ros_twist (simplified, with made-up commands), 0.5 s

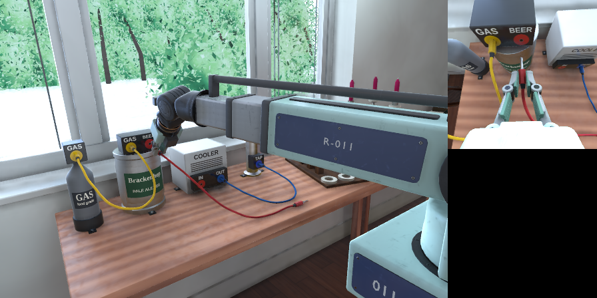R 219 -748 1014, 1 -73 -69, -100 -1 0, 13. Base. Camera 502 115 1269, -49 -82 -29, -85 52 -5

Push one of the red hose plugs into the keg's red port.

twist: {linear: {x: -0.001, y: -0.052, z: 0.020}, angular: {x: 0.00, y: 0.00, z: -0.03}}
gripper: {position: 0.000}
cmd_vel: {linear: {x: 0.000, y: 0.000}, angular: {z: 0.000}}
